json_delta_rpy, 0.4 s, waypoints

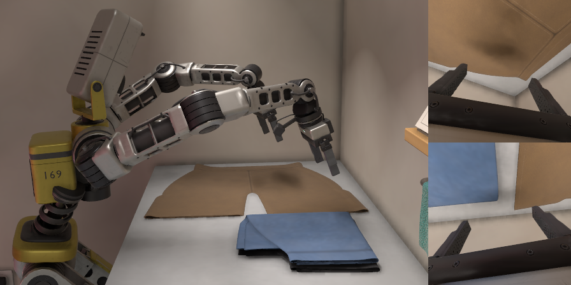R 626 -274 946, 34 -4 -94, 12 99 0, 110. L 619 103 947, 34 0 -94, 0 100 0, 110. Base. Camera 17 -1485 1350, 24 94 -24, 97 -26 -4

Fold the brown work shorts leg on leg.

{"right": {"position": {"x": 14.6, "y": 7.8, "z": -14.5}, "rotation": {"roll": -0.3, "pitch": -2.4, "yaw": 0.5}, "grip": 0.69}, "left": {"position": {"x": 15.2, "y": 12.4, "z": -14.3}, "rotation": {"roll": 0.1, "pitch": -2.0, "yaw": -0.3}, "grip": 0.69}, "base": {"forward": 0.2, "left": 0.0, "turn_left": 0.0}}
